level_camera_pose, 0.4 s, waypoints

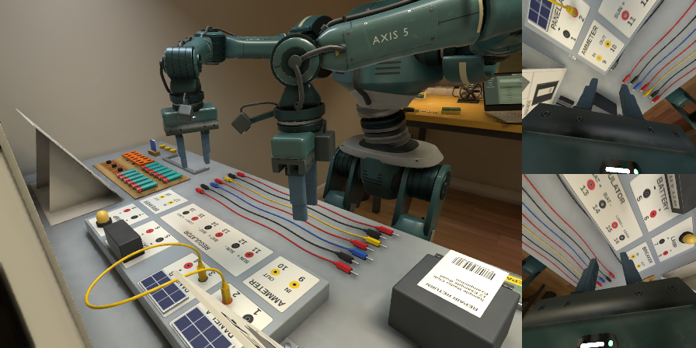R -166 227 644, -5 100 8, -92 -2 -38, 40. L 53 228 408, 4 100 -3, 44 1 90, 40. Base. Camera 397, -3 39 92, 100 7 0
R458557411495600508408498462040 L513557352504600497544501590040 B500500500

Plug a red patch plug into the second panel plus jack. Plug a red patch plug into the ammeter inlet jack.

R454560432473588539418500443040 L522561359534590473562500579040
